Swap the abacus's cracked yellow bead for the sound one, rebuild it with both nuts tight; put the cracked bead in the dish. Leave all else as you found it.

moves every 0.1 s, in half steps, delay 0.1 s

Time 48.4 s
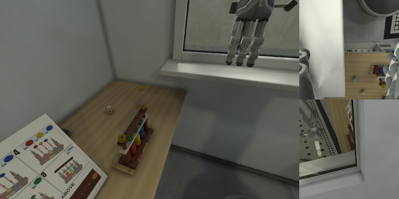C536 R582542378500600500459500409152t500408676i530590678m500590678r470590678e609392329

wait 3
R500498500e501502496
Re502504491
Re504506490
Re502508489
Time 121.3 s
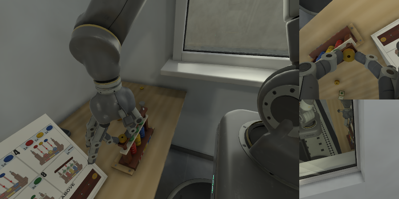C536 R475586319500600500425500433021t500476675i530599675m500521678r470595676e545448332

R500500500501390499500
R501500499501392499500
R500500500500394500500e512526543
R500500500500400500500
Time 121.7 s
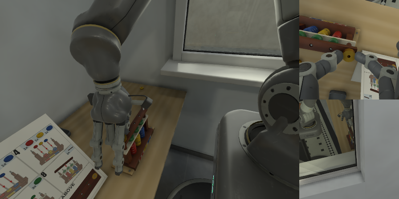C536 R475586319500600500500500400021t500476675i530599675m500521678r470595676e548453342

R500498500500416500500
R500498500500438500500
R500500500500470500500
hold
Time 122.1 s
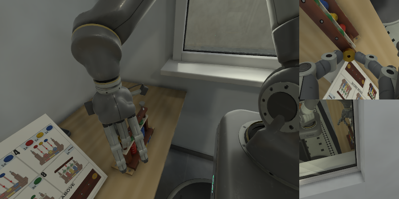C536 R475586319500600500553500415021t500476675i530599675m500521678r470595676e549457346

hold
R500500500500504500500t500505499m500492498
R500500500500510500500t500501500m500499500
R500500500500524500500t500499500m500501500
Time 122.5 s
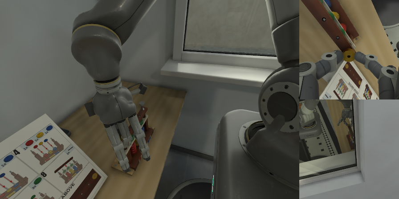C536 R475586319500600500552500415022t500476676i530599675m500521678r470595676e549456346

R500500500500542500500t500497500m500502500e498492490
R500500500500570500500t500496500m500503500
R500500500500592500500t500495500i500505497m500506500r500505497
R499500499500602500500t500497500i500514491r500517491
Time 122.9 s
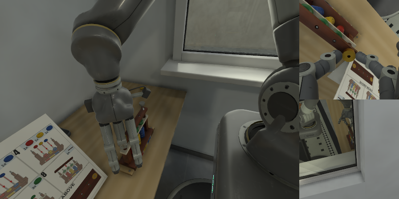C536 R475586319500600500512500401028t500473676i530599675m500524678r470595676e547453341

R500500500500606500500t500498500i500519487r500517490e489478461
R500498500500608500500r500516489
R500498500500608500500i500512491r500513490
R500500500500608500500i500507494r500511491
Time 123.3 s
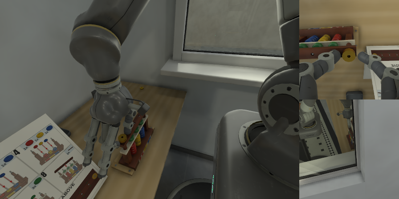C536 R475586319500600500436500423035t500470676i530618663m500528678r470614665e545448331

R500500500500610500500i500504496r500508494e488484462
R500500500500612500500i500501499
R501500501500612500500
R500500500500610500500i500503497
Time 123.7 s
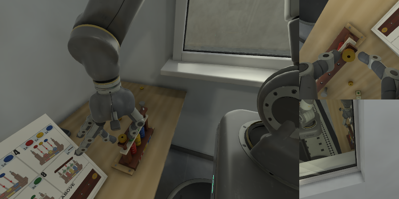C536 R475586319500600500400500497035t500470676i530620661m500528678r470625657e542444322

R500500500500608500500i500504496
R500500500500608500500i500505496e493492472
R500500500500608500500i500503497
R501498501501606501500i500504497
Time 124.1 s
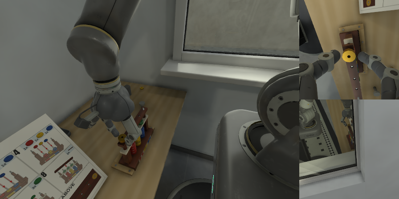C536 R475586320501600500439501579035t500470676i530623658m500528678r470625657e539442315

R500498500501606501500
R500500500500606500500i500501499e493496483
R500502500500604500500
R501500501500602500500i500501499
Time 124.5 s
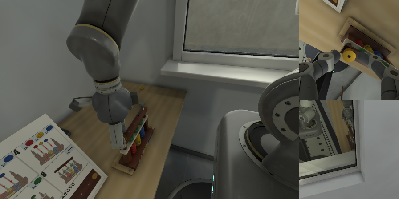C536 R475586320500600500506500600035t500470676i530624658m500528678r470625657e538441311

R501498499500602500500
R500500500500602500500i500503497
R500502500500602500500
R500500500501600501500e498498490
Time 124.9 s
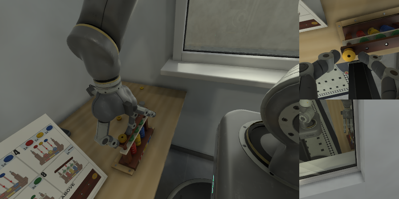C536 R475586320500600500575500566035t500470676i530623659m500528678r470625657e537441306

R501498499501590501500
R501500499500576500500
R500500500500550500500
hold
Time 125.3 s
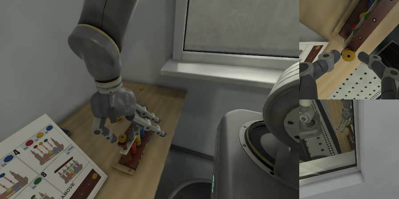C536 R475586319500600500600500508035t500470676i530622659m500528678r470625657e536440305

R500500500500502500500
hold
Rt500502500i500502498m500498500
Rt500510500m500489500
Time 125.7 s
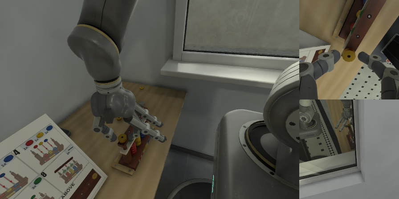C536 R475586319500600500600500504035t500470676i530622659m500528678r470625657e536440305

Rt500503500i500502498m500495499
Ri500503497m500498500
Rt500502499i500503497m500496498
Rt500506498i500501499m500490497r500497502
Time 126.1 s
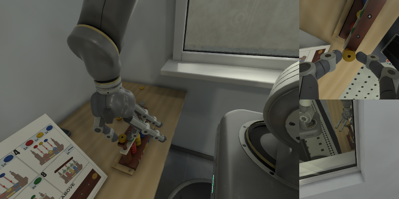C536 R475586319500600500600500505026t500474676i530621661m500523678r470624657e536440305

Rt500509497i500496503m500485495r500493506
R500500500500480500500t500509497i500493505r500493506
R500498500500450500500i500493505r500492506
R500498500500424500500i500496503r500492506
R500500500500408500500r500492506
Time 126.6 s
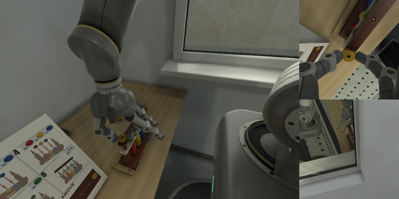C536 R475586319500600500593500538023t500475675i530608671m500522678r470614666e537440306

R500498500500398500500i500501499r500492505
R500498500500396500500r500492505e507502519
R500500500500396500500
R500500500500396500500i500502498r500494503
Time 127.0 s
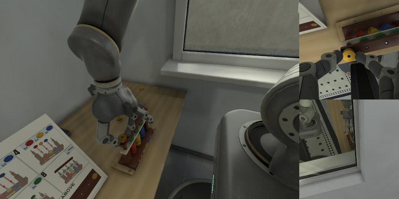C536 R475586320500600500548500588023t500475675i530605672m500522678r470606671e538441309

R500498500500398500500
R500498500500396500500r500495502
R500500500500396500500r500495502e510506525
R500500500500396500500r500495502
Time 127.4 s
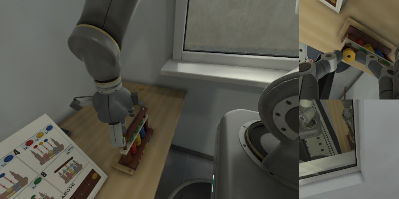C536 R475586320500600500470500595023t500476675i530602674m500522678r470599674e539441313

R500498500500394500500
R500498497500392500500
R500500497500390500500e510510536
R500500500500388500500
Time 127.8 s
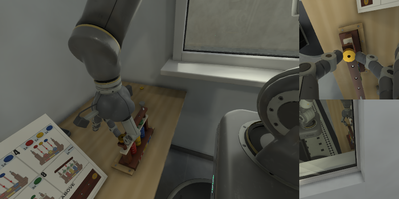C536 R475586319500600500410500543023t500476675i530602674m500522678r470595676e541443319

R500498500500388500500
R500498497501388499500
R501500499501386499500e512520546
R501500499499388499500
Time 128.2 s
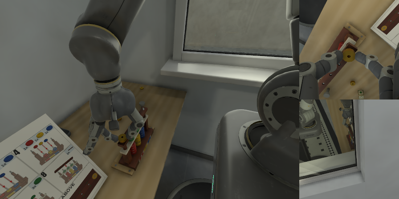C536 R475586319500600500414500449022t500475675i530602674m500521678r470595676e544446328

R500498500499390499500
R500500500500392500500
R500500500501392501500
R500498500500394500500
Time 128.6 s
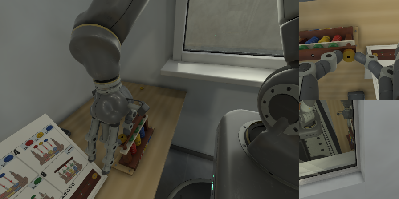C536 R475586319500600500470500405022t500475675i530602674m500521677r470595676e547451338

R500500500500396500500e511528545
R500500500500402500500
R500498500500416500500
R500500500500438500500
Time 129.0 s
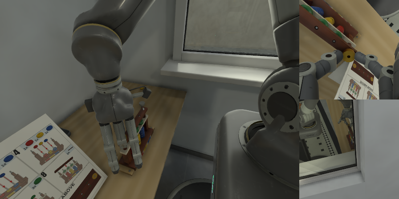C536 R475585319500600500545500410022t500476675i530602674m500521677r470595676e549457346

R500500500500468500500
hold
hold
R500498500500506500500t500507498i500506497m500490497
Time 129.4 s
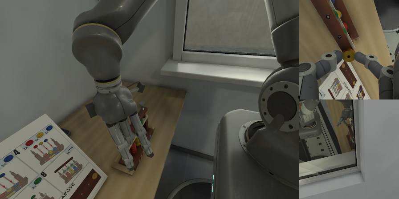C536 R475585319500600500563500422022t500476675i530602674m500521677r470595676e549457348

R500500500500512500500t500503499i500502499m500496499
R500500500500524500500t500499500i500499500m500501500
R501498499500542500500t500498500m500502500
R500500497500570500500t500497500i500498501m500502500e493484478
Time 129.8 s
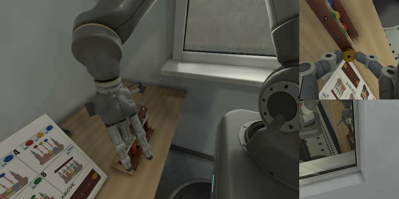C536 R475585319500600500551500414025t500474675i530602674m500522678r470595676e549456345

R499500499500592500500t500496500i500497502m500503500
R500500500500602500500i500501500m500504500r500505497
R500500500500606500500i500509494r500512494e489476461
R500500500500608500500i500512492m500503500r500520489
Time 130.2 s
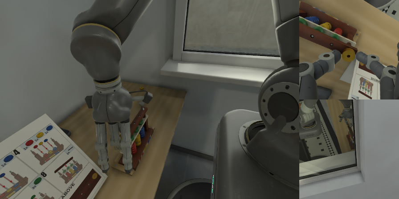C536 R475585319500600500483500401032t500471676i530602674m500526678r470598674e547451337

R499500501500608500500i500515489r500519488
R500498500500608500500r500514489
R500498500500608500500i500509493r500509492e489484461
R501500501500608500500i500505496r500506495
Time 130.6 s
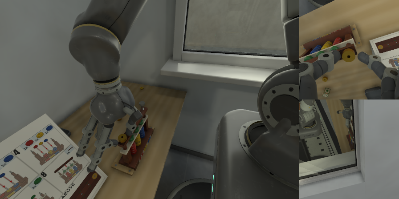C536 R475585319500600500410500456035t500470676i530615665m500528678r470620660e544446328

R501500501500608500500i500505496r500504497
R500500500500608500500
R500500500500606500500i500505496
R500500500499606501500i500505495e493492472
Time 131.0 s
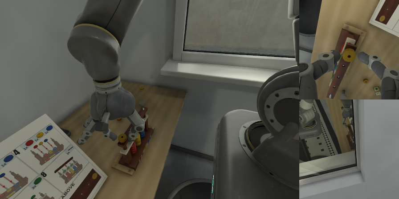C536 R475585319500600500404500527035t500470676i530619662m500528678r470625657e541443319

R500500500499608501500i500505496
R501500501500608500500i500505496
R500500500500608500500
R500500500500606500500i500503497
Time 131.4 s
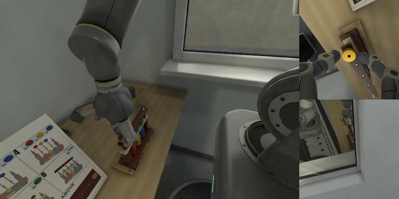C536 R475585320500600500455500589035t500470676i530623658m500528678r470624657e539441313

R500500500500602500500i500501499e495496485
R500500500500602500500
R500500500500602500500
R501498499501602499500
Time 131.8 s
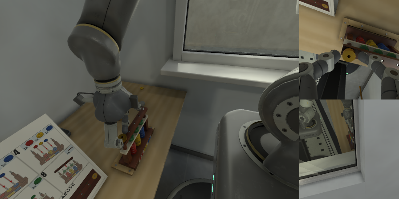C536 R475586320500600500533500595035t500470676i530625657m500528678r470624657e538441309

R501498499501602499500
R500500500500602500500
R500500500500602500500e498500493
R500500500500594500500
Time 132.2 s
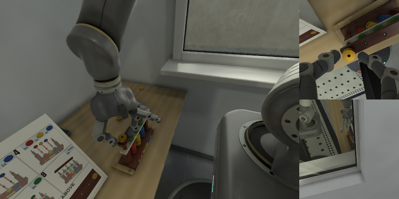C536 R475585319500600500590500544035t500470676i530625657m500528678r470624657e537440306

R500500500501578501500
R500500500500554500500
R500500500500524500500
hold
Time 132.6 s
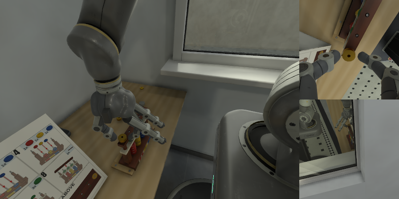C536 R475585319500600500600500493035t500470676i530625657m500528678r470624657e536440304

hold
hold
Rt500508500m500492500
Rt500501500i500499501m500497499
Rt500504499i500496504m500493498r500496503
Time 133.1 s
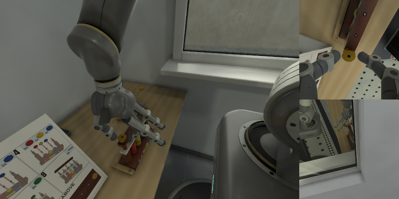C536 R475585319500600500600500493028t500473676i530625657m500525678r470624657e536440304

Rt500504500i500499500m500495500r500501500
Ri500501499m500497501
Rt500499501m500502501
Rt500501499i500500501m500496498r500499501
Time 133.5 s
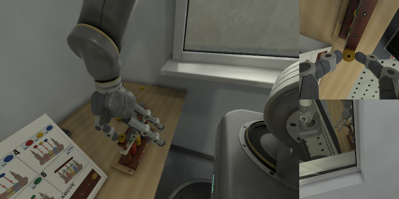C536 R475585319500600500600500494023t500475676i530624657m500522678r470624657e536440304

Rt500505498i500493506m500491496r500494505
Rt500508497m500488496r500493506
Ri500490508r500492506
R500500500500484500500i500494505m500489497r500492506
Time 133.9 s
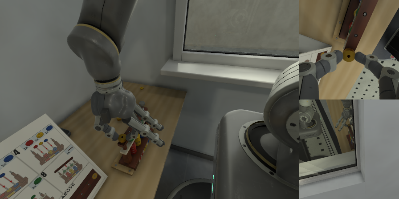C536 R475585319500600500600500494022t500476675i530615665m500521677r470619662e536440304

R500500500500458500500t500507498i500496503r500492506
R500498500500432500500i500497502r500492505
R500500500500410500500r500492505
R500500500500398500500m500489496r500492505
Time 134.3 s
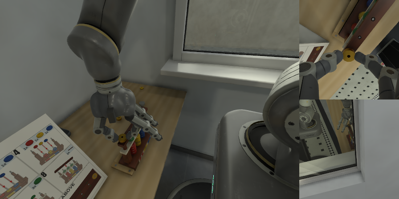C536 R475585319500600500595500532021t500476675i530609669m500520677r470609669e537440305

R500500500500394500500i500499501r500492505e507502519
R500500500500396500500i500499501r500492504
R500500500500396500500
R500500500500396500500r500495502
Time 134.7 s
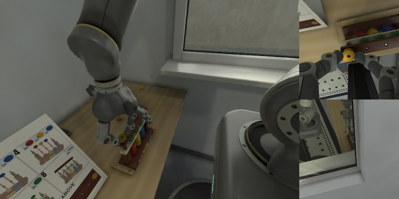C536 R475585320500600500534500594021t500476675i530607671m500520677r470598675e538441309

R500500500500396500500
R500500500500396500500e508504524
R500500500500396500500
R500500500499396499500
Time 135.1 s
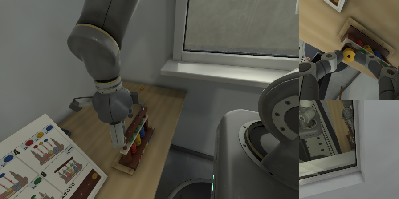C536 R475585320500600500465500594021t500476675i530607671m500521677r470596676e539442313

R500500497500394500500
R501500499500390500500e512508532
R501500499500390500500
R500500500500390500500
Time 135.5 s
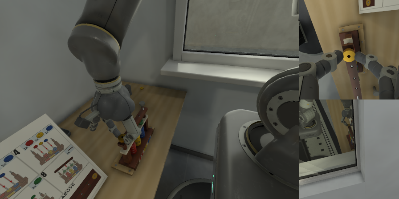C536 R475585320500600500407500538021t500476675i530607671m500521677r470596676e542443320

R501500499500390500500
R501500499500390500500e511516545
R500500500501390499500
R500500500501390499500
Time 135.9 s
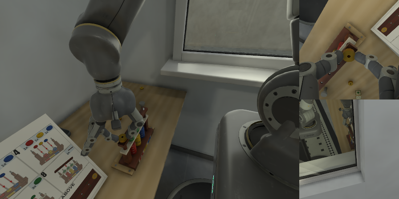C536 R475585319500600500410500456021t500476675i530607671m500521677r470596676e544446328

R501500499500392500500e514524547
R501500499499392499500
R500500500500392500500
R500500500500394500500
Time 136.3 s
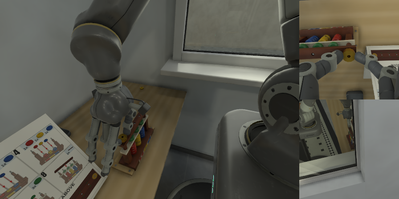C536 R475585319500600500473500404021t500476675i530607671m500520677r470596676e547451339

R500500500500396500500
R500500500500398500500
R500500500500410500500e509524532
R500500500500426500500
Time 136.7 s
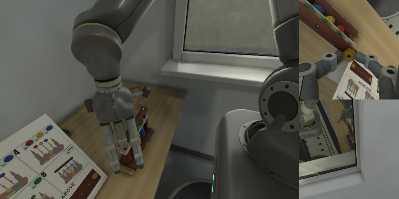C536 R475585319500600500549500413021t500476675i530607671m500520677r470596676e549457347

R500498500500456500500
R500496500500484500500
R501494499
R500492500
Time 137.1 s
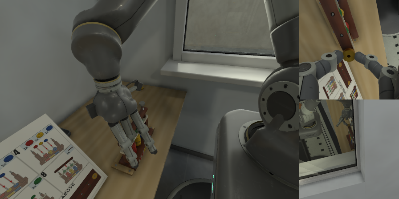C536 R475585319500600499571500430021t500476675i530607671m500520677r470596676e550458348

R500492500
R500492500
R500494500
hold
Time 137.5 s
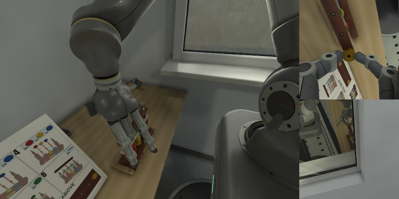C536 R475583319500600500571500430021t500476675i530607671m500520677r470596676e551457348

hold
R500488500
R500476503500504500500
R496474510501516499500
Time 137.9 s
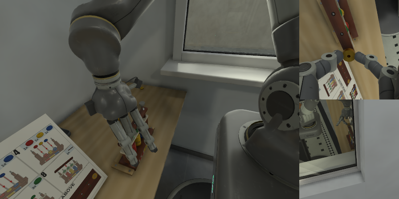C536 R475581319500600499571500429021t500476675i530607671m500520677r470596676e553456347

R494480519501530499500
R487484529501546499500
R484488539501556499500e498494493
R481494545501562499500
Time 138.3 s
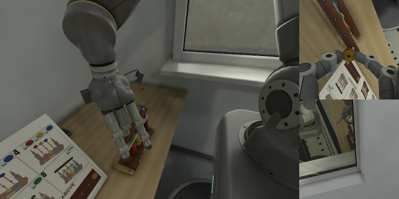C536 R473577324501600500549500413021t500476675i530607671m500520677r470596676e553454344

R481498548501564499500
R481502548500564500500
R480508549500562500500
R480514549501562499500
